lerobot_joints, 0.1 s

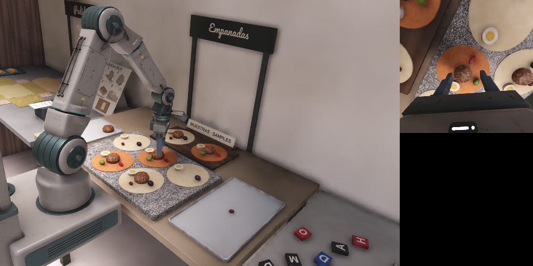R joints -16 24 -12 120 7 38 51, 481 44 896, -1 -1 -100, -78 -62 1, 65. Torso joints 491. Base. Camera -276 -778 1489, 70 58 -42, 67 -74 9
{"j1.pos": -16.2, "j2.pos": 23.5, "j3.pos": -12.0, "j4.pos": 119.9, "j5.pos": 7.3, "j6.pos": 37.7, "j7.pos": 50.8, "grip.pos": 59, "t1.pos": 490.6, "forward.pos": 0.0, "left.pos": 0.0, "turn_left.pos": 0.0}

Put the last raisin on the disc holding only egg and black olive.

{"j1.pos": -11.5, "j2.pos": 22.5, "j3.pos": -12.7, "j4.pos": 120.8, "j5.pos": 7.4, "j6.pos": 37.8, "j7.pos": 45.7, "grip.pos": 59, "t1.pos": 490.6, "forward.pos": -0.1, "left.pos": 0.0, "turn_left.pos": 0.0}
